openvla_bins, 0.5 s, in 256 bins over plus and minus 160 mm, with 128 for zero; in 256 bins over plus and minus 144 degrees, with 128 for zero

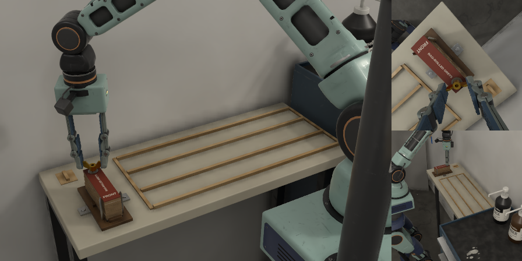R -221 57 1154, 2 85 52, -100 3 -2, 38. Base. Camera 738, -1 -86 -51

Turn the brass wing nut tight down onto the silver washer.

128 128 127 129 176 157 53 128 128 128
